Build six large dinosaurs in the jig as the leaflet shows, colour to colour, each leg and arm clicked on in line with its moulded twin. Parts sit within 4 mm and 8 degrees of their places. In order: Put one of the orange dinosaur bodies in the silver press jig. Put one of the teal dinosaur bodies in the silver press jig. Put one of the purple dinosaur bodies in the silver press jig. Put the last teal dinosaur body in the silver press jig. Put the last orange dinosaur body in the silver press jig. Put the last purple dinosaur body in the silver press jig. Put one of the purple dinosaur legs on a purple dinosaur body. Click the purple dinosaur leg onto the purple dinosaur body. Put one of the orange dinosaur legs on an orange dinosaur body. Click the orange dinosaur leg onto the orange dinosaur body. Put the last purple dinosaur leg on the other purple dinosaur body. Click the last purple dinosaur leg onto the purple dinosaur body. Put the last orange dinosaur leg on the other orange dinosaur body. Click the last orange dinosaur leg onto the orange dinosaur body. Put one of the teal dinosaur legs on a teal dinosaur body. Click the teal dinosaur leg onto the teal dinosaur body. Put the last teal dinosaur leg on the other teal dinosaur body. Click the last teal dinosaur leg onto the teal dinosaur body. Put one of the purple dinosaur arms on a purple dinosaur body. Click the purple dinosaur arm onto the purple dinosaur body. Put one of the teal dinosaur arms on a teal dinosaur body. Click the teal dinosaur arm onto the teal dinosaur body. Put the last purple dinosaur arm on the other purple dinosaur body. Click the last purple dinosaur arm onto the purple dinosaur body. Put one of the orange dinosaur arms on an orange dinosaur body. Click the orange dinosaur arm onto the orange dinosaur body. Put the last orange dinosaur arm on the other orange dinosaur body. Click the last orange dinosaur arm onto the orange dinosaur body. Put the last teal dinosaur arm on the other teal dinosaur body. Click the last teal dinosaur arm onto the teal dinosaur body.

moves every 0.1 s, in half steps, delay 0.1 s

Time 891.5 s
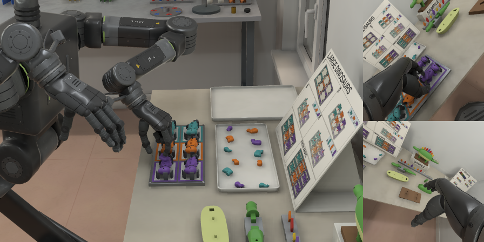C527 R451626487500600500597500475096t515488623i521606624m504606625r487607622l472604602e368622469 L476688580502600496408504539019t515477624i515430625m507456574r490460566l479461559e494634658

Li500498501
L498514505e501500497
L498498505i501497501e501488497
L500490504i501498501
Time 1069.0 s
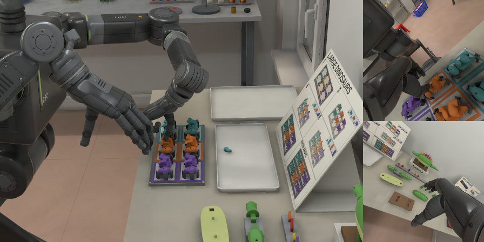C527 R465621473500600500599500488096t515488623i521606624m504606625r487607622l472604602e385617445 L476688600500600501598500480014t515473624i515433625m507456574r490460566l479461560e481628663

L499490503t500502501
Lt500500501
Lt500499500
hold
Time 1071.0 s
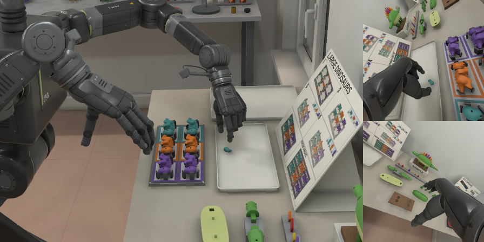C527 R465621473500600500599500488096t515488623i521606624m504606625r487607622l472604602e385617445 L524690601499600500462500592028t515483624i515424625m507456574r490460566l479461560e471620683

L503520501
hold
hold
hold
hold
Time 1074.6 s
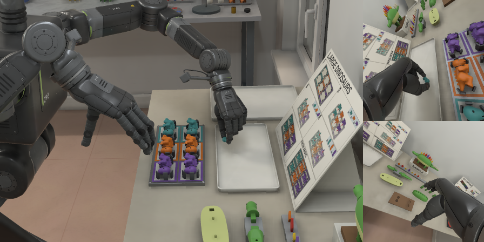C527 R466621473500600500599500488096t515488623i521606624m504606625r487607622l472604602e385617445 L523689603500600500472500596008t515469624i515436625m507456571r490459563l479461557e470622685

L457472541499598503500
L455486542499608503500
L455496540497612503500
L456498539499610503500e524506461
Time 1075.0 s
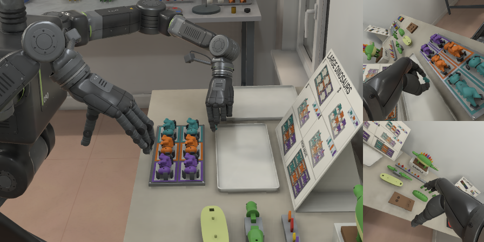C527 R465621473500600500599500488096t515488623i521606624m504606625r487607622l472604602e385617445 L514685611500600500540500592008t515469624i515436625m507456571r490459563l479461557e472627682

L456500539502610504500e526494455
L456498539502610504500e525484458
L456500539502610504500e519486465
L457500541503608503500e514488474
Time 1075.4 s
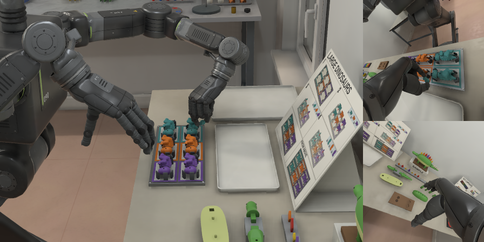C527 R466621473500600500599500488096t515488623i521606624m504606625r487607622l472604602e385617445 L505685619498600499592502538008t515469624i515436625m507456571r490459563l479461557e476625675

L465500534503590501500e510486482
L472504526503568501500e509476485
L485506516503538501500e506476489
L494506507503516501500e503482492
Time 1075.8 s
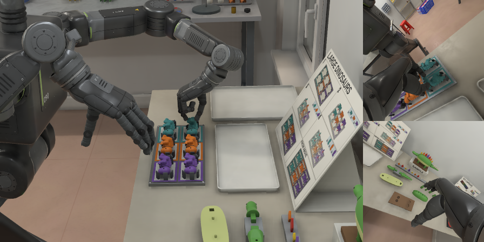C527 R466621473500600500599500488096t515488623i521606624m504606625r487607622l472604602e385616445 L499686625498600501598502482008t515469624i515436625m507456571r490459563l479461557e477621673

Le502492495
hold
hold
L499504503500502500500
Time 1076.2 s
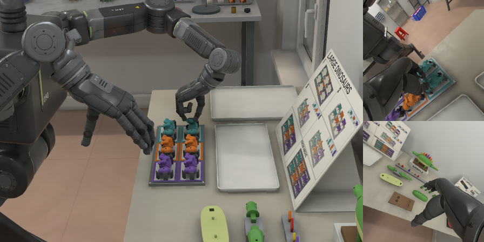C527 R466621473500600500599500488096t515488623i521606624m504606625r487607622l472604602e385616445 L499686625498600502598503479008t515469624i515436625m507456571r490459563l479461557e478620672

L499510503500504500500
L501514502
L500514500
L498512501
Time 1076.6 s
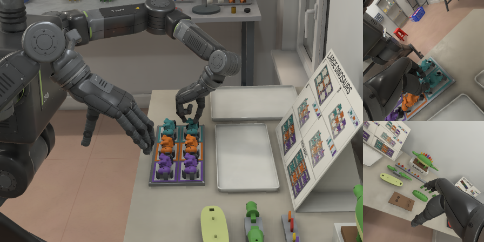C527 R466621473500600500599500488096t515488623i521606624m504606625r487607622l472604602e385616445 L499688625498600502597503478008t515469624i515436625m507456571r490459563l479461557e478622671

L499510503
hold
hold
hold
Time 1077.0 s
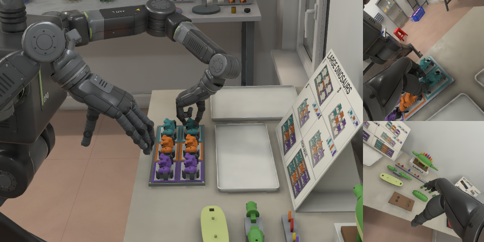C527 R465621473500600500599500488096t515488623i521606624m504606625r487607622l472604602e385616445 L499690625498600503597503478008t515469624i515436625m507456571r490459563l479461557e478622671

Lt500498500i501502500
Lt499500500i500500501
L499498503t500501500i500499500
Lt500502500i500499500
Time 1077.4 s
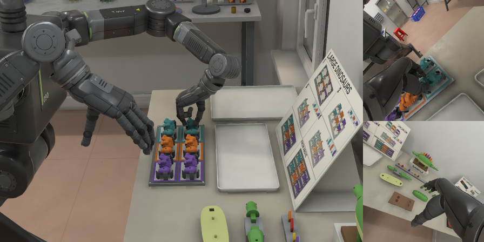C527 R465621473500600500599500488096t515488623i521606624m504606625r487607622l472604602e385616445 L499690625498600503597503478009t515470625i515435626m507456571r490459563l479461557e478622671

Lt501503500i500498499
Li500497500
Lt500503500m500500501r500500501l500500501
Lm500500502r500500502l500500502
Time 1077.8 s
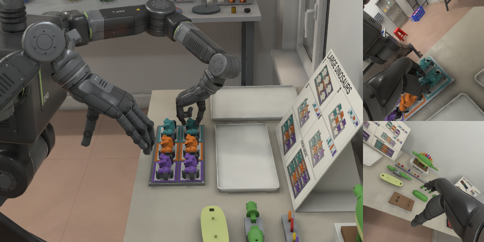C527 R466621473500600500599500488096t515488623i521606624m504606625r487607622l472604602e385616445 L499690625498600503597503478015t515474625i515432626m507456572r490459564l478461558e478622671

hold
Lm500500502
L498496501r500501501l500500501
L498492501
L495486502
L487482506
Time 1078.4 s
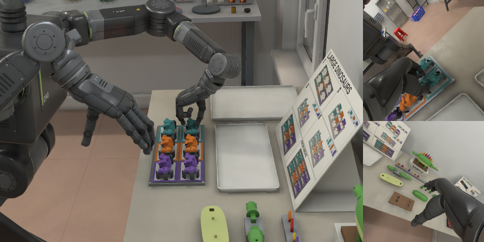C527 R466621473500600500599500488096t515488623i521606624m504606625r487607622l472604602e385616445 L499690625498600502597503478015t515474625i515432626m507456574r490460565l478461559e478622671

L482482508
L478490510
L480500509
L490510507
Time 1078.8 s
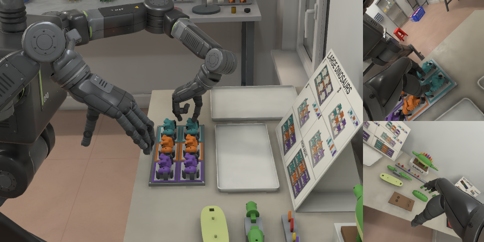C527 R465621473500600500599500488096t515488623i521606624m504606625r487607622l472604602e385616445 L495687626498600502597503478015t515474625i515432626m507456574r490460566l478461559e476621675

L497516503
L499524503
L499526503e501506497
hold
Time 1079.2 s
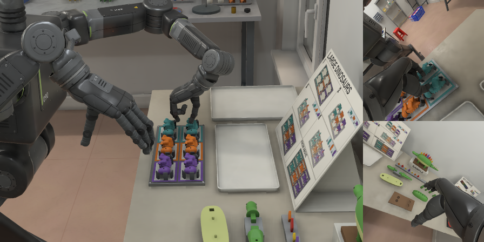C527 R465621473500600500599500488096t515488623i521606624m504606625r487607622l472604602e385616445 L495688626499600502597502478014t515473624i515432626m507456574r490460566l478461559e476621675

L498516505t501503501
L498498505t501504501
L499490503
L499490503
